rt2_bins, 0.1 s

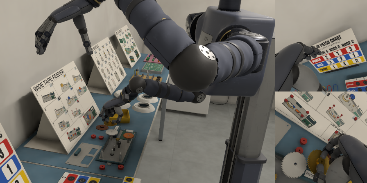R 416 -222 61, 0 0 -100, 93 -37 0, 5, tips 18 33 106, 19 61 108, 6 45 62, -10 42 56, -22 41 51. L 560 254 503, 0 0 -100, -100 0 0, 96, tips 15 12 123, 21 -106 124, 4 -106 125, -13 -107 122, -28 -104 102. Base. Camera 475 1068 699, -12 -93 -35, -99 10 7

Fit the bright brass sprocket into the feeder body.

0 128 147 127 128 130 130 255 128 128 128 128 128 128 128 128 128 128 128 128 128 128 128 128 128 128 128 128 128 0 128 128 128 128 128 128 128 128 128 128 128 128 128 128 128 128 128 128
